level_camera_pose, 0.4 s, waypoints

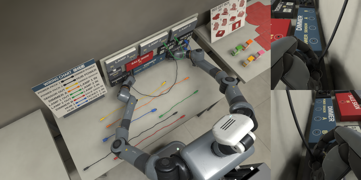R 285 1233 891, -44 63 64, -89 -23 -40, 0, tips 15 33 109, 25 54 109, 6 45 63, -14 43 56. L -62 1234 676, -37 64 67, -76 21 -62, 0, tips 16 -34 109, 25 -56 111, 6 -45 63, -14 -43 56. Base. Camera 1279, 0 90 43, 100 0 0
R571808473456563564411477460000t500500500i500500500m500500500r500500500 L484808419463564567424521438000t500500500i500500500m500500500r500500500 B500500500

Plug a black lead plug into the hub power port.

R571808473455563564411477460000t507525483i498480484r500499500 L484809419463564567424521438012t502509499i501491498m500501506r500501505
